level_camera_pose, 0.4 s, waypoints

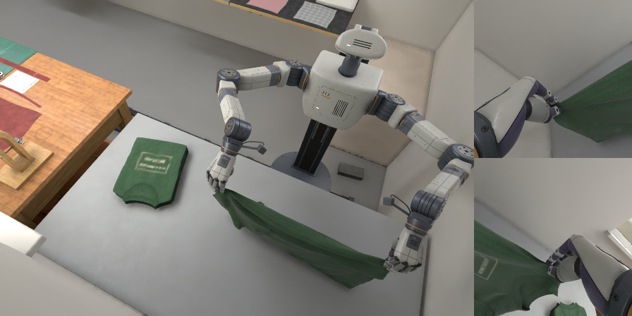R -20 938 473, -11 97 -23, -41 -25 -88, 1, tips 13 36 125, 21 52 126, 2 52 126, -13 49 122, -28 49 109. L 513 939 220, -11 97 -23, 41 26 88, 0, tips 17 -38 125, 21 -52 126, 9 -51 126, -13 -47 122, -28 -49 109. Base. Camera 1299, 3 84 54, 100 -4 0
R495734368489597477459475412001t500500500i500500500m500500500r500500500l500500500 L628735305489597477541526588000t500500500i500500500m500500500r500500500l500500500 B500500500

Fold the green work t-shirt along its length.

R495730368488597477459475413000t508543476i497476488m503487493r501499499 L628730305489597477541526588000t504457475i497526487m496513492
